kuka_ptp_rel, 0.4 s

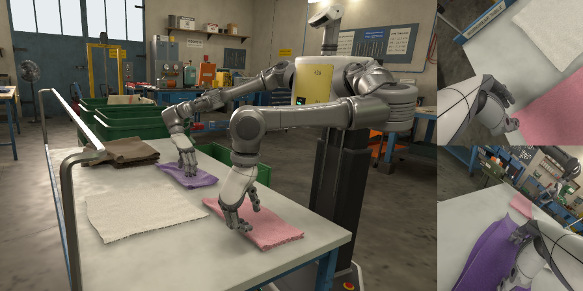R joints 55 41 -57 89 96 -65 -51, 636 -96 826, -1 2 -100, -13 99 2, 89, tips 10 -2 134, 25 103 135, 7 104 135, -12 104 132. L joints 59 63 -61 81 83 -83 38, 647 428 892, -59 -10 -80, -79 -13 60, 31, tips 15 -27 134, 25 -74 135, 7 -74 135, -11 -75 131. Torso joints 721. Base. Camera 983 970 1236, -40 -88 -26, -91 40 4

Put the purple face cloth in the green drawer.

R: PTP_REL {A1 -0.28, A2 -0.12, A3 -0.07, A4 -0.21, A5 -0.14, A6 0.16, A7 -0.30}
R: GRIP(86.2)
R: SET_thumb({thumb_x 0.3, thumb_y 2.8, thumb_z 0.0})
R: SET_index({index_x -0.1, index_y -3.2, index_z 0.0})
R: SET_middle({middle_x 0.0, middle_y -2.2, middle_z 0.0})
R: SET_ring({ring_x 0.0, ring_y -2.2, ring_z 0.0})
L: GRIP(30.6)
